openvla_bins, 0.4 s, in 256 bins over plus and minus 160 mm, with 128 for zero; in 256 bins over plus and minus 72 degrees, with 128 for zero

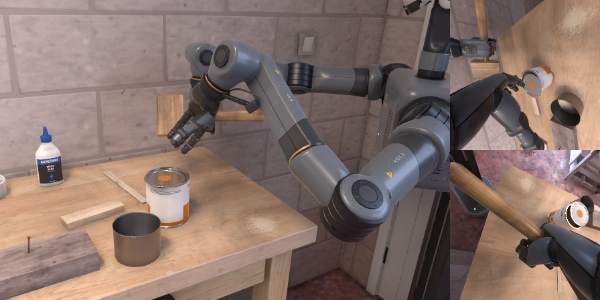R -61 -61 1215, -13 56 82, 7 83 -55, 0, tips 37 64 101, 25 42 64, 6 40 65, -13 37 60. L -101 -13 880, -68 73 -7, 1 -8 -100, 96, tips 17 19 118, 30 -112 120, 6 -114 120, -19 -114 117. Camera 551, 5 -93 -37

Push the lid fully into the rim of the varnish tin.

128 128 128 128 128 128 0 127 128 129 128 128 128 128 128 128 128 128 128 97 124 139 166 73 91 254 128 128 128 128 128 128 128 128 128 128 128 128
